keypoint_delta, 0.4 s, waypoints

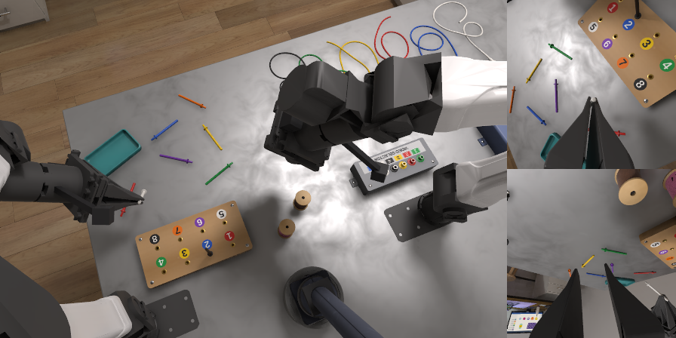R 77 552 246, -49 85 21, -26 9 -96, 30. L -195 567 164, 56 80 20, -40 47 -79, 3. Camera 667, 1 93 36, 100 -1 0

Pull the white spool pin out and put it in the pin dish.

R424520424490512458529511446 L484502519477508519484510501
